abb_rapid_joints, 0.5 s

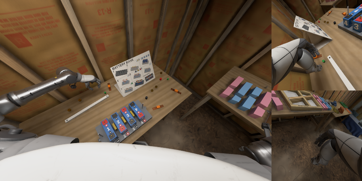R joints -47 50 15 140 23 -104 125, 184 -588 185, 9 9 -99, -35 -93 -12, 55, tips 13 15 134, 26 86 136, 7 86 135, -11 43 71. L joints 16 71 -33 112 78 -46 -18, 539 383 158, -1 0 -100, -65 76 0, 39, tips 14 -24 134, 26 -78 135, 7 -80 135, -11 -43 71. Torso joints 923. Base. Head 5 55. Camera 123 7 760, 57 5 -82, 9 -100 0
T_ROB_R: MoveAbsJ [-46.5,50.4,14.7,140.0,23.5,-103.7,125.5], vmax, fine, tool0;
T_ROB_R: g_MoveTo 54.8;
T_ROB_R: Set_thumb [12.7,15.2,134.2];
T_ROB_R: Set_index [25.9,86.2,135.6];
T_ROB_R: Set_middle [6.6,86.1,135.5];
T_ROB_R: Set_ring [-11.0,43.3,71.3];
T_ROB_L: MoveAbsJ [15.8,71.3,-33.2,112.2,78.3,-45.8,-18.2], vmax, fine, tool0;
T_ROB_L: g_MoveTo 38.9;
T_ROB_L: Set_thumb [14.1,-23.5,134.0];
T_ROB_L: Set_index [25.8,-77.7,135.1];
T_ROB_L: Set_middle [6.9,-79.5,135.1];
T_ROB_L: Set_ring [-10.7,-43.0,70.9];
Set_torso [922.5];
Set_base [0.0,0.0,0.0];
Set_head [5.3,55.1];

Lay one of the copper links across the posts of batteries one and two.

T_ROB_R: MoveAbsJ [-46.6,50.4,14.7,140.0,23.4,-103.6,125.4], vmax, fine, tool0;
T_ROB_R: g_MoveTo 54.9;
T_ROB_R: Set_thumb [12.8,14.7,134.3];
T_ROB_R: Set_index [25.9,86.0,135.6];
T_ROB_R: Set_ring [-11.0,43.3,71.4];
T_ROB_L: MoveAbsJ [32.3,53.5,-40.6,83.8,87.4,-53.6,-45.0], vmax, fine, tool0;
T_ROB_L: g_MoveTo 5.3;
T_ROB_L: Set_thumb [15.3,-38.5,130.2];
T_ROB_L: Set_index [24.6,-69.2,133.6];
T_ROB_L: Set_middle [6.4,-69.9,132.8];
T_ROB_L: Set_ring [-10.7,-43.9,70.0];
Set_base [0.1,-0.1,0.0];
Set_head [5.4,55.1];
